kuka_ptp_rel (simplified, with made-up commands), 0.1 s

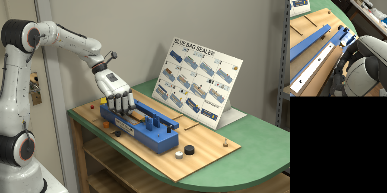R joints -28 15 106 -64 91 97, 548 99 80, 1 -2 -100, 14 -99 2, 7, tips 24 46 155, 26 86 157, 9 63 99, -14 59 89, -31 58 80. Torso joints 457. Base. Camera -321 -1293 960, 52 73 -44, 80 -60 -5

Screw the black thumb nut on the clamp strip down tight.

GRIP(11.7)
SET_thumb({thumb_x 0.8, thumb_y -3.3, thumb_z 0.1})
SET_index({index_x -0.2, index_y 3.1, index_z 0.0})
